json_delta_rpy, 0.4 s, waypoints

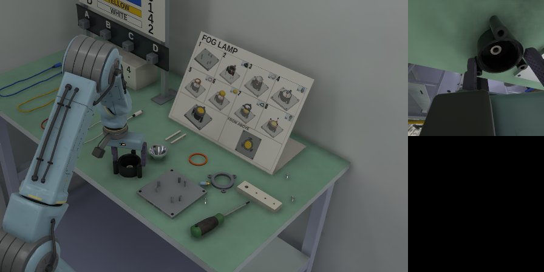R 491 225 841, 0 -1 -100, 53 -85 0, 72. Base. Camera -241 -696 1807, 62 51 -60, 66 -75 5

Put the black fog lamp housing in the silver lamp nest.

{"arm": {"position": {"x": 1.4, "y": -0.4, "z": -4.8}}, "base": {"forward": -0.2, "left": 0.0, "turn_left": 0.0}}
